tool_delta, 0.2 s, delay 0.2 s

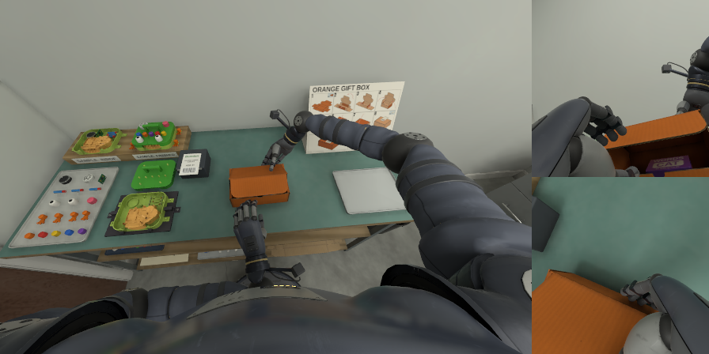R 8 571 438, -45 56 -70, -23 68 70, 96, tips 16 -14 122, 21 106 124, 4 106 125, -12 107 122, -27 102 103. L -28 524 227, 3 50 87, 37 80 -47, 41, tips 15 -18 125, 21 -75 126, 4 -75 125, -12 -75 121, -28 -77 109. Base. Head -6 56. Camera 669, 0 83 56, 100 0 0

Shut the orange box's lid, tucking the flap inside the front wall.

R499501501499500500493t497507502i500500500m500500500r500500500l499502499 L536497526497488531501t500500500i500499500m500501500r500500500l501500500 B500500500
